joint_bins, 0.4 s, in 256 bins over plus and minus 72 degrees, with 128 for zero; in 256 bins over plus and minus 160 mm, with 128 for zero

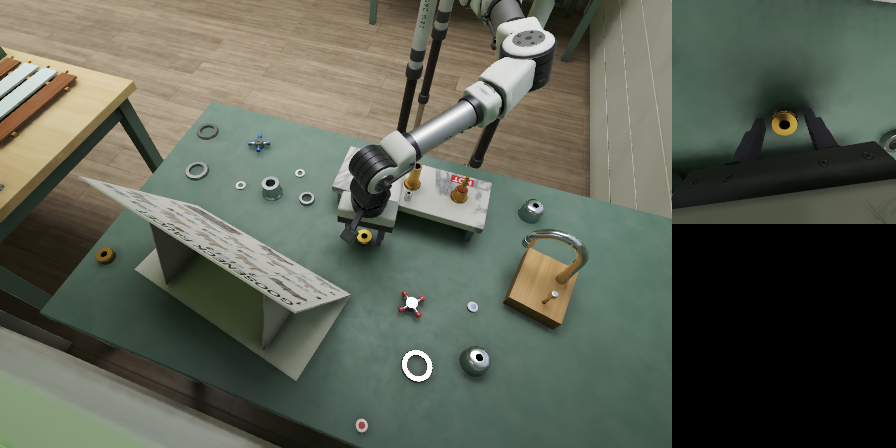R joints -30 96 105 65 78 79 -45, 883 -18 16, 0 -1 -100, 21 -98 1, 54. Torso joints 590. Base. Camera 1284 115 719, -48 -24 -84, -44 90 0

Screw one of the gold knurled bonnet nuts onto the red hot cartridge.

128 128 128 128 128 128 129 37 128 128 128 128
